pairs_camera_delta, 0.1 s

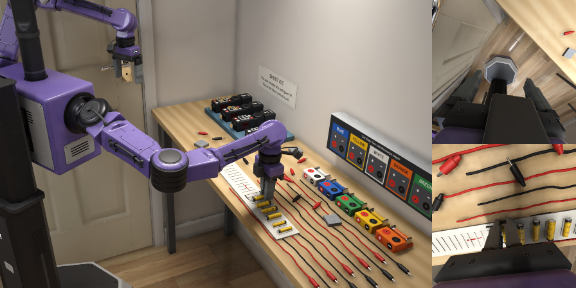R 157 155 1400, -1 88 48, 41 44 -80, 13. L -328 -251 1701, -2 88 48, 81 29 -50, 94. Base. Camera 823, 1 -88 -48

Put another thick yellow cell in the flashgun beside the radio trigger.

R: position x=+0 y=-1 z=+0 rotation rx=+0.1 ry=+0.0 rz=-0.1 grip=-13 | L: position x=+0 y=+0 z=+0 | base forward=+0 left=+0 turn_left=+0.0
